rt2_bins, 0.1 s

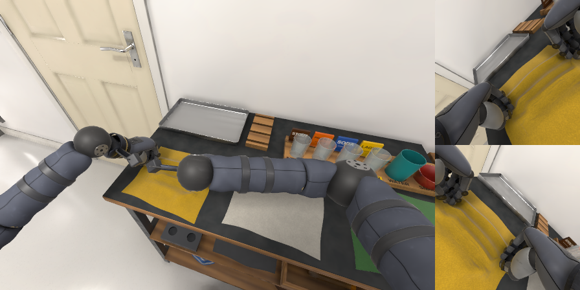R 459 88 20, 2 -1 -100, 100 -5 2, 0, tips 15 31 124, 20 44 123, 4 46 125, -13 47 121, -27 49 109. L 502 274 17, 2 -1 -100, -92 39 -2, 0, tips 15 -46 121, 22 -54 124, 4 -54 124, -12 -51 122, -27 -54 109. Base. Head 7 46. Camera 130 10 521, 69 8 -72, 12 -99 0

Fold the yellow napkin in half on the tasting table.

0 128 128 130 128 128 128 255 128 128 128 128 128 128 128 128 128 128 128 128 128 128 128 128 128 130 128 128 128 255 128 128 128 128 128 128 128 128 128 128 128 128 128 128 128 128 128 128 128 128
